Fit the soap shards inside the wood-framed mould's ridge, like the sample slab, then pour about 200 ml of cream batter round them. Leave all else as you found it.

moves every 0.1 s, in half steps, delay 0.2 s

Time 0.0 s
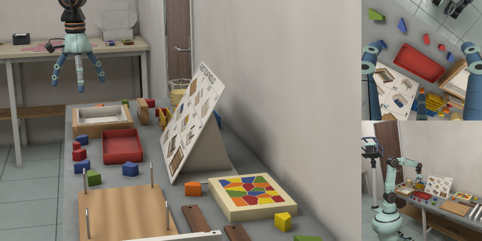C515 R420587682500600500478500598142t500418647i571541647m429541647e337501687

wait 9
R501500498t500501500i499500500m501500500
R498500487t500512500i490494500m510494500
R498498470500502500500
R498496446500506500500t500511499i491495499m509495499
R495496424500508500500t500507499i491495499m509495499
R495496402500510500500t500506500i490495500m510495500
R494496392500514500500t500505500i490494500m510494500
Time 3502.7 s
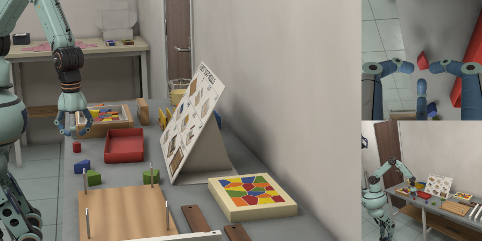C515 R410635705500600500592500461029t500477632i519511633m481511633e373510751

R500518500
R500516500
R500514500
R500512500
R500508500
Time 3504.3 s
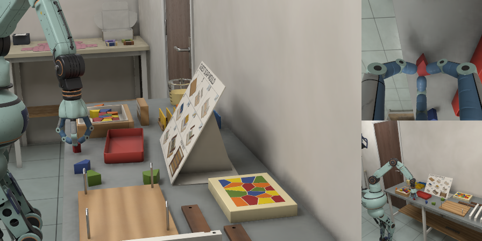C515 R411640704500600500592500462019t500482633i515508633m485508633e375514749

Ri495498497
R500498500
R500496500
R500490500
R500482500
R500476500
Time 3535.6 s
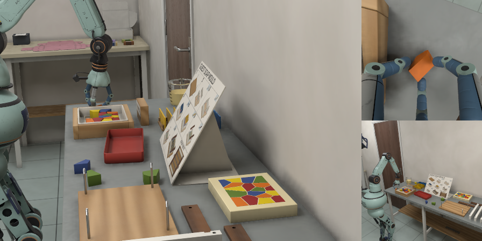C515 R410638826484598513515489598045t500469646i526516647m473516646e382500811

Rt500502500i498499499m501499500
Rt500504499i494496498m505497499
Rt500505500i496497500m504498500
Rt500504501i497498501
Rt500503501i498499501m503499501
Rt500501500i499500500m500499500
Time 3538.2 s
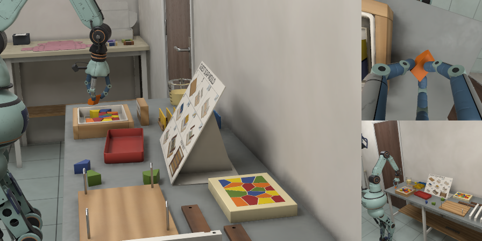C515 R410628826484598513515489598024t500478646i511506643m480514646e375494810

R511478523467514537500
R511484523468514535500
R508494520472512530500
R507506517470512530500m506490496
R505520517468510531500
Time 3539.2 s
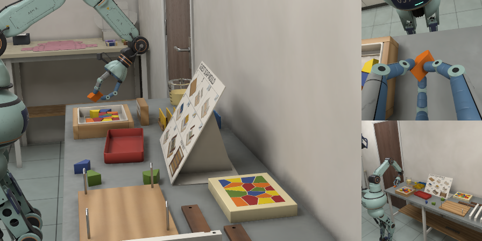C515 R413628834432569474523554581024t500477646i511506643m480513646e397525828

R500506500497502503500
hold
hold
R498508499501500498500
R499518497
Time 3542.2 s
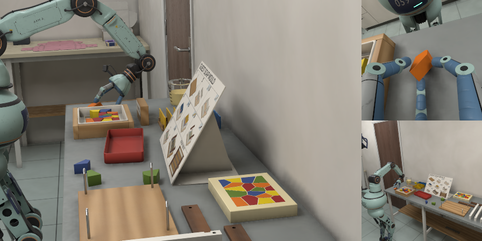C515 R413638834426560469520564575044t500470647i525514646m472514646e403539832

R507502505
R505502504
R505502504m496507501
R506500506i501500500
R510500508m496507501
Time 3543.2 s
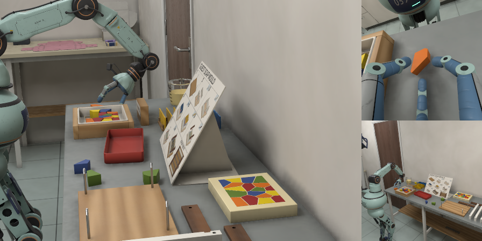C515 R417637838426560469520564575048t500470647i526514646m470521648e404542833

R515456512m505494499
R508470507
hold
R500498500
hold
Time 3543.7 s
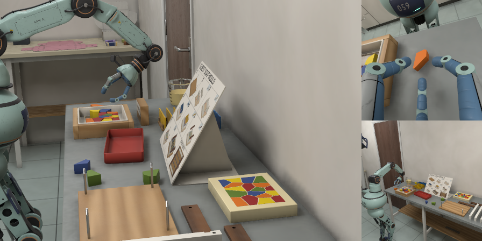C515 R420629840426560469520563575044t500470647i526514646m474516647e403540833

R500498500
R500488500
R500472500
R500452500
R500438500
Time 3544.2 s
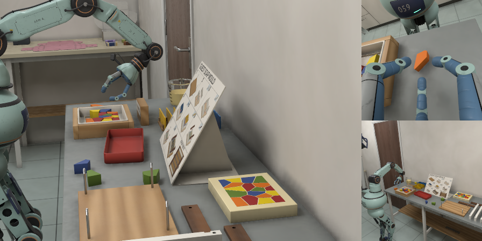C515 R421627840426560469520563575044t500470647i526514646m474515647e403539833

R500446500
R500464500
R500482500
R500494500
hold
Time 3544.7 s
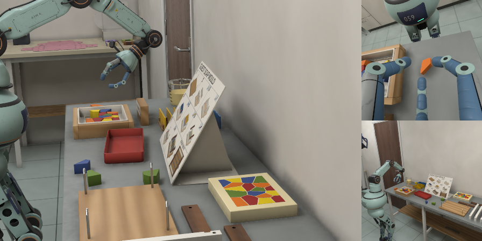C515 R420614840426560469520563575044t500470647i526514646m474515647e399531832

hold
Rt500498501i502502501m498501501
Rt500485504i513508504m487507503
Rt500466504i528517504m471516504
Rt500456500i536521501m461522500
Rt500464496i534520496m467519496
Rt500479496m480512495
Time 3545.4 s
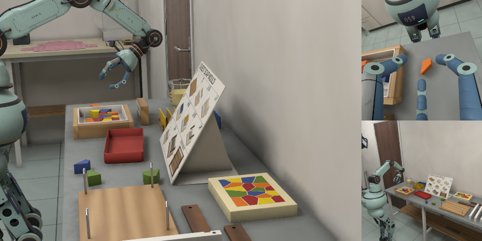C515 R420614840426560469520564575071t500455651i537521650m463522650e399531832

Rt500491498
Rt500496499m496502499
hold
hold
R500498500503498499500t500513500i490494500m511494500
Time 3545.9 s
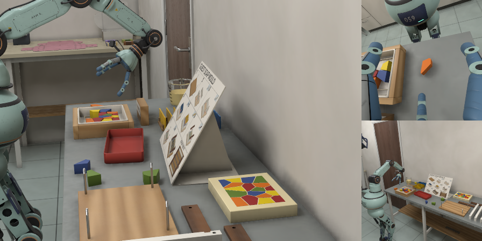C515 R420614840426560469520564575142t500418647i570541647m429541647e399531832

R498494499t500513500m511494500
R495492496505498498500t500511500i490494500
R493492495508496496500t500507499i491494499m508495499
R489492494510494495500t500506500i490494500m509495500
R486494493511492493500t500505500i490494500m510494500
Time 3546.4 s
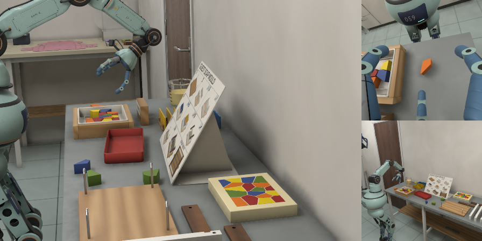C515 R420613840428562470519561577123t500431647i560535647m440535647e398527831

R482496491513492492500t500506500i489494500m510494500
R482496491515490493500t500507500i490494500m510494500
R483498489518488492500t500508500i490494500m510494500
R483500489519488490500t500508500i489494497m510494499
R484500490517488489500t500508500i490494493m510494495
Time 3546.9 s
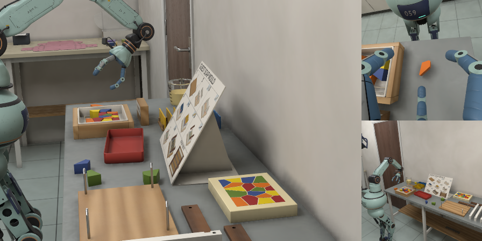C515 R416612838433569472517551584096t500439647i546526647m453527647e393519829

R486500491516488491500t500508500i490494489m510494490
R488504493513488492500t500508500i490494489m511494487
R489506494513488492500t500511494i490495492m510494490
R489508494514488490500t500512491i496498496m509495495
R491508495512488490500t500511489i498499499m503498499
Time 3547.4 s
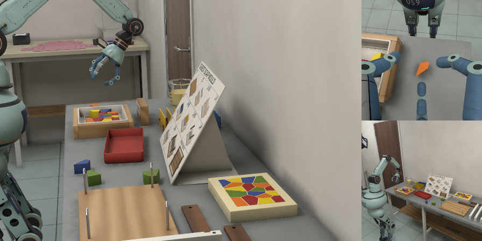C515 R412613835444579476509534593060t500453647i528516635m471517636e386507825

R491510495512488490500t500513491i497498500m503498500
R492512497514486490500t500510494
R492514497515484488500t500506498i499499499m502499499
R493516495516482486500t500497503i496498498m505498498
R493518495516480485500t500494502i499500500m501500500
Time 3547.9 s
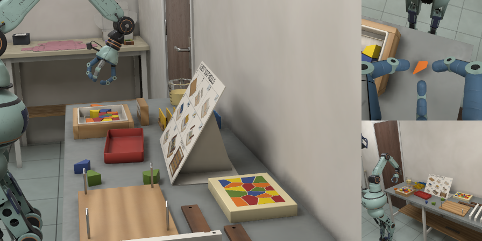C515 R410616834455587481500521598038t500472633i523513633m477513633e380501823

R494518498516480485500t500500498
R496518499516480485500t500506497
R496520499516478485500t500509496i497498498m502498498
R496520499515478482500t500503499i501500500m499500500
R494522498513478481500
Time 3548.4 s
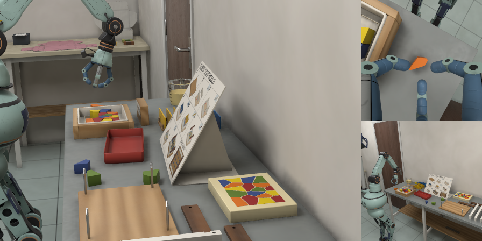C515 R409622833471595488483507598036t500472633i522513633m479513633e375496821

R496522499512478483500t500499501i502501501
R498522499512480485500
R499522497510482484500
R498520499507484486500
R498518499507486488500
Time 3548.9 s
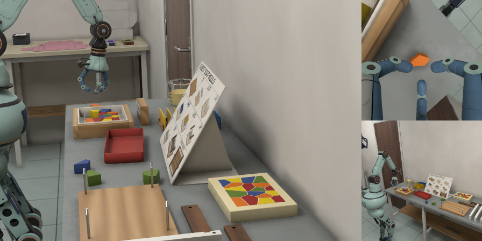C515 R408628833488599495464500593035t500474633i522513632m478513632e372494819

R498518499506488489500
R500514500503490492500
R500514500503492492500
R500512500502494494500
R498508499
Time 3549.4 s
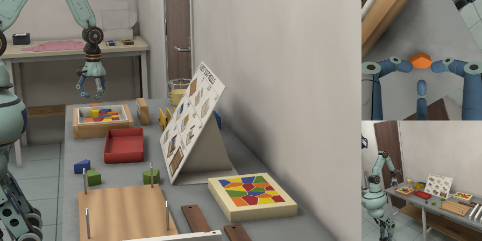C515 R408633833497600499453500588035t500474633i522513632m478513633e372494819

hold
hold
hold
R500508500503498499500
R499516502
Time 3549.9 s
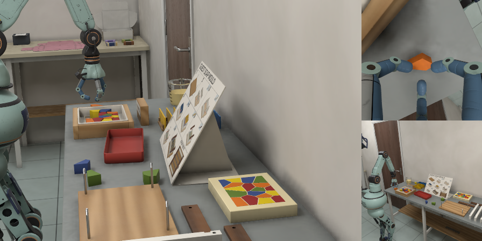C515 R408634833500600500451500587035t500474633i522513632m478513633e373494819

R499520502
R502520501
R500518500
R500516500
R500512500
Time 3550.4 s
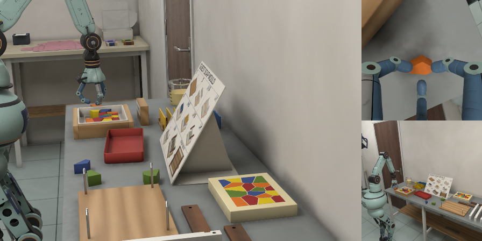C515 R408639834500600501450499587035t500474633i522513632m478513633e376497820

R500508500
hold
hold
Rt500506500i496498500m504498500
hold
Ri496498500m504498500
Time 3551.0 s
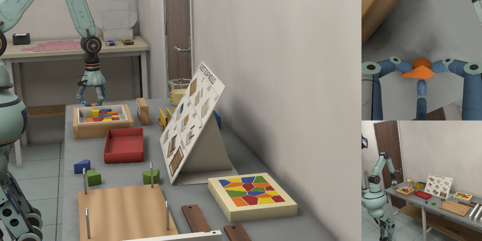C515 R408641834500600501450499587035t500474633i522513632m478513633e378499821

Rt500503500i496497500m504498500
Rt500500499i498499500m501500500
Ri497499498m503498498
Rt500501498i495498497m505497497
hold
Ri497499498m504498498
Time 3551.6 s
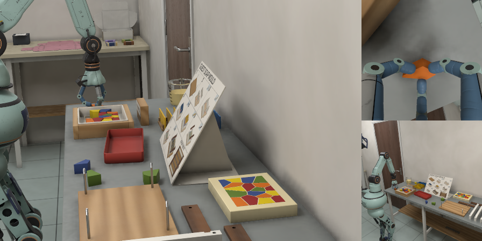C515 R408641834500600501450499587026t500479632i519510633m481510633e378499821

R500498500
R500492500
R500486500m504499498
R500480500
R500472500
R500466500
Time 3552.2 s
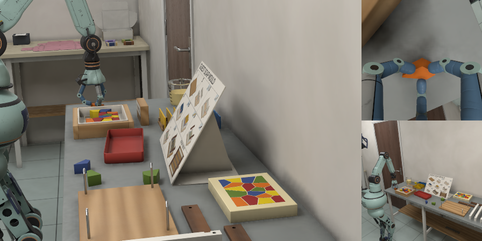C515 R408639834500600501450499587026t500479632i519510632m481510633e377498821

R500468500
R500474500
R500484500
hold
Rm503498498
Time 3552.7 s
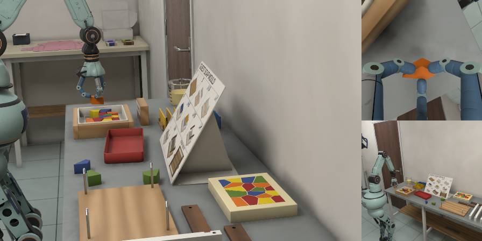C515 R408631834500600501450499587026t500480632i519509632m482511633e370492818

hold
R500498500500502500500i496500499
R501486498498510499500m504498498
R502474494498518499500
R503466486500530500500
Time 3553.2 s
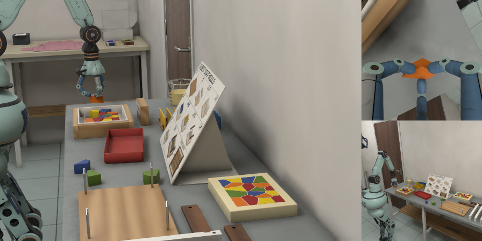C515 R408630833500600501452499588026t500480632i519510632m481510633e369492818

R502464475499540502500
R505466463499550502500
R506472453498560499500i496500498m505498497
R505480444498572499500m504498497
R506486441497578501500m505497497
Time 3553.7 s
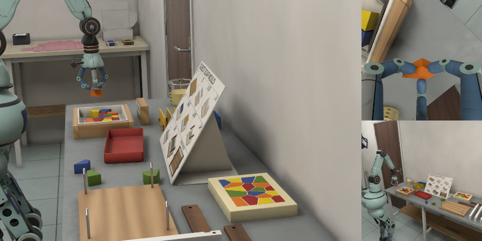C515 R409621827500600500486500599026t500480632i518510633m481510633e363487812

R506492443497578501500i495500498
R508494443496580499500t500502499m506497497
R505496444496580499500
R506500443496580499500
R506502441496580499500
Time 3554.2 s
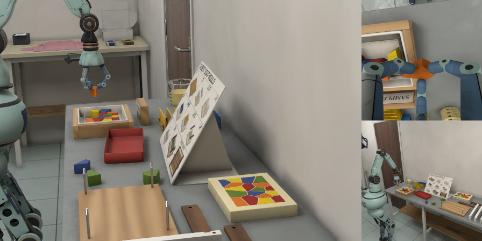C515 R411618811500600499557501582026t500480632i518510633m481510633e361485806

R507504439496580499500
R506508441496574499500
R506514443496570499500
R505520451498558499500
R505526463499544497500
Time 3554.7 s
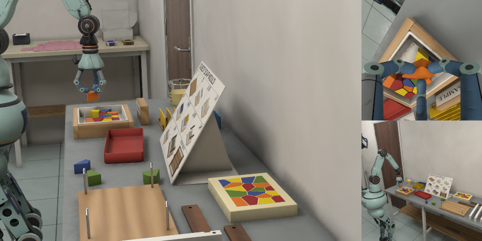C515 R412620794499600497598502521026t500480632i518510633m481510633e365487800

R502528477498532499500t500501500i496500498m505497497
R500528487498522499500i497501498m505498497
R499516496498512499500
hold
Rt500500499
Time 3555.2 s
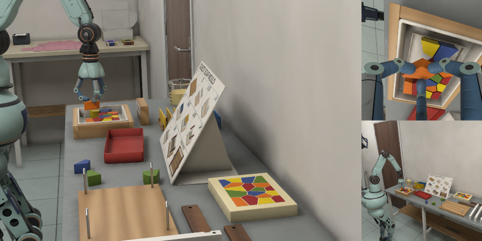C515 R413627787498600496599501487026t500480632i518510632m481510633e371491797

hold
R500502500
R499506502499498502500
R497512503499496504500
R497516501
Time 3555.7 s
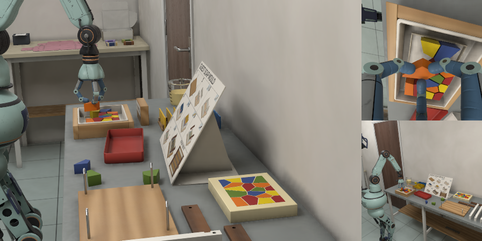C515 R413627787498600496599501486026t500479632i519510632m481510632e371491797

R500516500
R502516501
R502516501
R504516501i497501499
R503514503
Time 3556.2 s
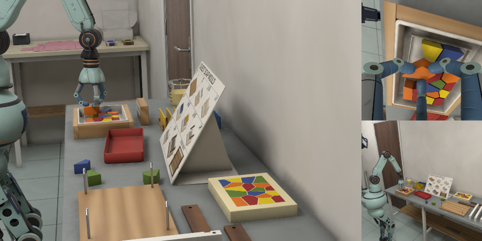C515 R413632787497600495599503488026t500479632i519510632m481510632e375494797

R503512503
R502508501
R500504500
R500504500
R499504502i497500499
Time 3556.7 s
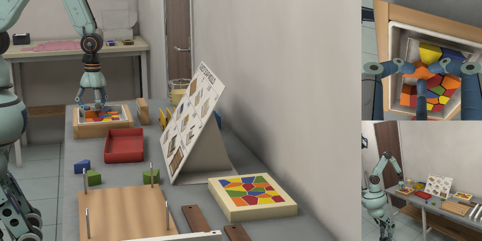C515 R414635788497600495599503488026t500479632i519510632m481510632e377495797

R499504502m503498498
Ri499500500m501499499
Rt500499500i501501500m499501500
Rt500498500i502501500m498501500
hold
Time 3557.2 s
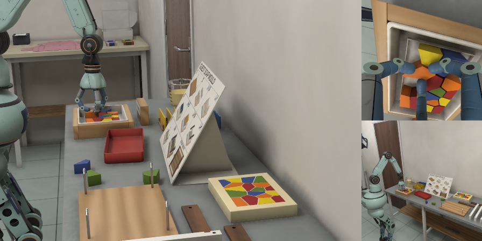C515 R414636788497600495599502488026t500479632i519510632m481510632e378496797

Rt500498500
Rt500499501m499501500
R500494500t500499501
R500486500i500501500
R500478500
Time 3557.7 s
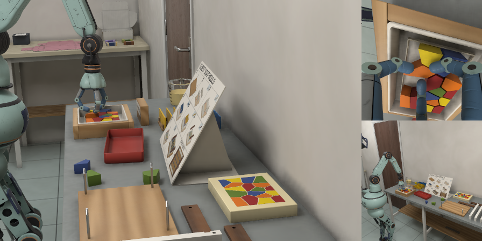C515 R414635788497600495599503488031t500477632i520511632m479512632e378496797

R500470500
R498466499
R500468500
R500482500
hold
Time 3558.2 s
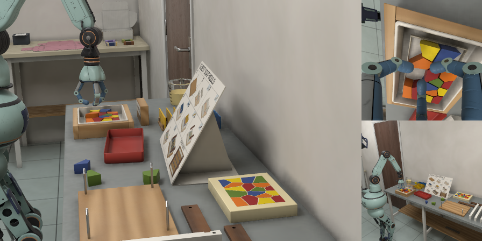C515 R413627788497600495599502488032t500476633i520512632m479512632e371491798

hold
R504486501t500494500i505503500m495503500
R507472505t500489504i512506506m489507506
R514466514t500489505i511506506
R525468526m493504505
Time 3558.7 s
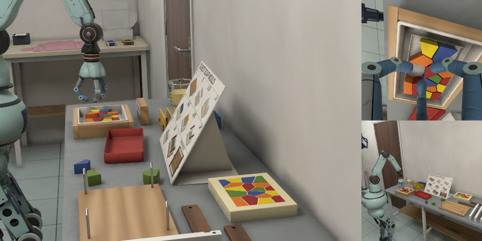C515 R414624788497600495599502488041t500471633i524514634m475514634e369489798

R539474540502500501500
R551482548t500499501
R561492560503500499500t500499500
R567502567
R575508574503500497500
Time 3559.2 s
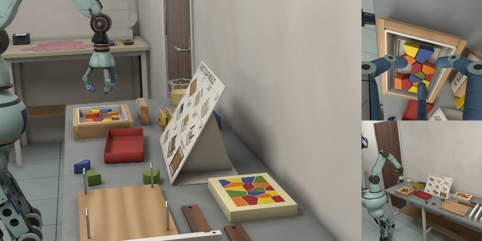C515 R425617800497600496599503488057t500464638i532518638m468518638e370490803

R580510578t500499501
R582510580
R581512582503500497500
R582512580
R582512580503500497500
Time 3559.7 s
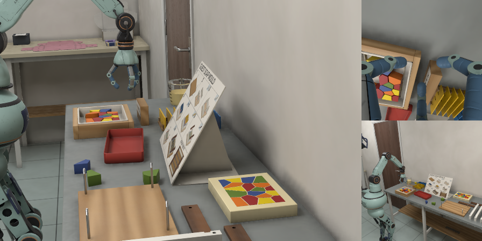C515 R445619819498600497599502488057t500463639i532518638m468518638e381499810

R572514571
R561518560
R538522537503500499500
R519524518
R506514506
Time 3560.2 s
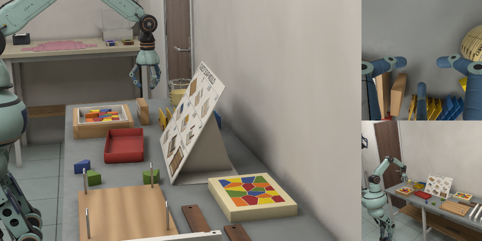C515 R465624839499600499599501487058t500463639i532518638m468518638e394516820

hold
R500500500501500498500
hold
hold
hold
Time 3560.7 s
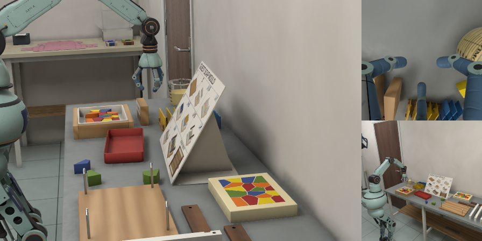C515 R465626840500600500599500487058t500463639i532518638m468518638e395517821

B501497500
B503491500
B506484500
B509477500
B510473501
B511470501
